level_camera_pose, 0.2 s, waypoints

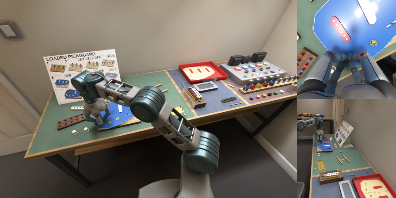R -262 572 426, 0 100 0, 41 1 -91, 9, tips 0 -13 157, 13 0 156, 0 15 157, -16 0 157. Base. Head -3 44. Camera 615, 0 69 72, 100 0 0
R434643357500600500541501409009t500500500i500500500m500500500r500500500 B500500500 E500500

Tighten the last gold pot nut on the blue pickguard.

R434644357500600500492500400000t500506497i494500497m500492496r508500496
